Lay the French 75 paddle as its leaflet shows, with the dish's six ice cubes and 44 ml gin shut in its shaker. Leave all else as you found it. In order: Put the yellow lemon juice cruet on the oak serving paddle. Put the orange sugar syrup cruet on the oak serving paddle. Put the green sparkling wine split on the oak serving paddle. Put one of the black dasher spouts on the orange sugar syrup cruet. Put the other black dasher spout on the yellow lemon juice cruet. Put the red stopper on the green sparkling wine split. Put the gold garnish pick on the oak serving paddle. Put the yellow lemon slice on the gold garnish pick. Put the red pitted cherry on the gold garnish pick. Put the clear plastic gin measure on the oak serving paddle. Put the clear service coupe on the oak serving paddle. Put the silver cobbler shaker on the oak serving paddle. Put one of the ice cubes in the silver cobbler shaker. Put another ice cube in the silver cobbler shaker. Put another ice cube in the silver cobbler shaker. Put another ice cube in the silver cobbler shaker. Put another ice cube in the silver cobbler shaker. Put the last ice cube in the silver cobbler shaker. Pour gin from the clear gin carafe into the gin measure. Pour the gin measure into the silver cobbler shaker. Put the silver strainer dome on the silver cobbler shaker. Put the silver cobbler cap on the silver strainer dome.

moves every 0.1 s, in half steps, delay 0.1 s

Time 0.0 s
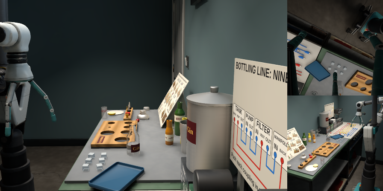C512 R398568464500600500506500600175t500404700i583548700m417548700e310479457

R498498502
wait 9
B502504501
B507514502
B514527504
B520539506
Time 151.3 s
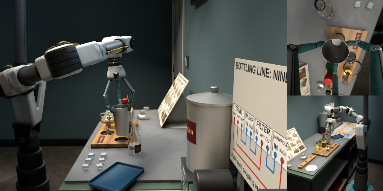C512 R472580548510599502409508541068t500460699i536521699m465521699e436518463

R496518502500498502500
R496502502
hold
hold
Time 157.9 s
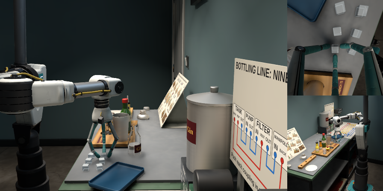C512 R457616509500600500409500541034t500477700i520511700m480512700e408538435

R498498502t500506500i495498500m505497500
Rt500506500
Rt500506500i496497500m505497500
Rt500502499i499499499m501499499
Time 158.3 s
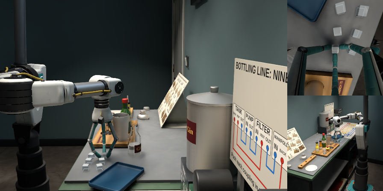C512 R457617509500600500409500541023t500483700i516510700m485508700e408538435

Rt500505498i494495498m506497498
Rt500509497i488492496m510494496
Ri488492496
R498492502t500507498i491493496m505497498
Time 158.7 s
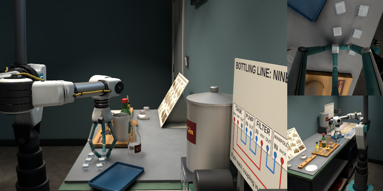C512 R457617509500600500409500541016t500484699i514511699m491505698e408538435

R500468504t500505498i494492497m500501500
R502438512
R510414534i495492498m501501500
R518404556m502500500e548456534
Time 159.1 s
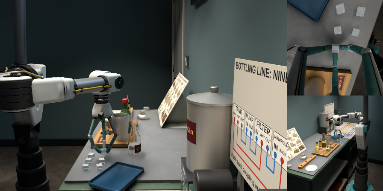C512 R458608510500600500409500541017t500484699i514510699m490506698e410535436

R526398576
R529396584i494491497m501499499
R529394586
R529398586t500506498
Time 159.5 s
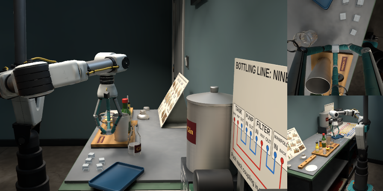C512 R463590524500600500409500541017t500484699i515510699m491506697e422526446

R531412592i493491497m501499500
R531434596t500507498
R531468594i492490496
R529500586
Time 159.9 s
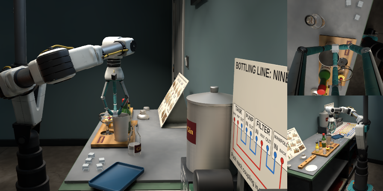C512 R469578540499600500409500541017t500484699i515510699m491506698e434518461

R520528562t500508498m502499499e534504544
R510542534i492489496e518514516
R502534512e504514500
hold
